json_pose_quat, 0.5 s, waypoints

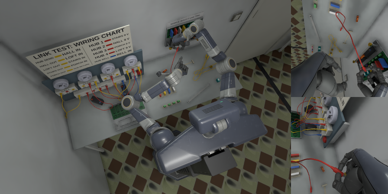R 636 -143 391, -15 -10 -98, 64 75 -17, 0, tips 20 35 106, 20 56 108, 7 45 63, -10 43 56, -22 42 51. L 516 -109 438, 78 -63 0, 17 20 97, 16, tips 15 -25 125, 15 -69 125, 6 -44 74, -10 -40 66, -22 -39 60. Base. Camera -17 310 1474, 34 -10 -93, -35 -94 -3
{"right": {"position": [0.636, -0.143, 0.391], "rotation": [0.052, -0.346, -0.934, 0.072], "gripper": 0.000, "thumb": [0.020, 0.035, 0.106], "index": [0.020, 0.056, 0.108], "middle": [0.007, 0.045, 0.063], "ring": [-0.010, 0.043, 0.056], "little": [-0.022, 0.042, 0.051]}, "left": {"position": [0.516, -0.109, 0.438], "rotation": [0.671, 0.594, 0.386, 0.219], "gripper": 0.016, "thumb": [0.015, -0.025, 0.125], "index": [0.015, -0.069, 0.125], "middle": [0.006, -0.044, 0.074], "ring": [-0.010, -0.040, 0.066], "little": [-0.022, -0.039, 0.060]}, "base": [0.000, 0.000, 0.000]}

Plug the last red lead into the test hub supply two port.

{"right": {"position": [0.636, -0.144, 0.391], "gripper": 0.001, "thumb": [0.021, 0.048, 0.100], "index": [0.021, 0.044, 0.101], "little": [-0.021, 0.041, 0.051]}, "left": {"position": [0.577, -0.126, 0.409], "rotation": [0.617, 0.555, 0.471, 0.299], "thumb": [0.015, -0.024, 0.124], "little": [-0.021, -0.039, 0.060]}}
